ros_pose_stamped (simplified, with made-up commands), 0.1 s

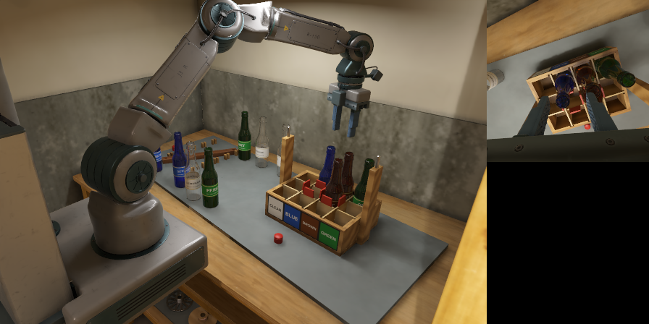R 638 -191 1124, 1 0 -100, -33 -94 -1, 49. Base. Camera -243 -594 1477, 67 59 -44, 66 -75 0
pose: {position: {x: 0.6376, y: -0.1913, z: 1.1243}, orientation: {x: -0.986, y: 0.167, z: -0.002, w: 0.002}}
gripper: {position: 0.0493}
base: {forward: 0.0000, left: 0.0000, turn_left: 0.000}

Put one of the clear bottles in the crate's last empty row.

pose: {position: {x: 0.6566, y: -0.1269, z: 1.1162}, orientation: {x: -0.986, y: 0.167, z: -0.002, w: 0.002}}
gripper: {position: 0.0523}
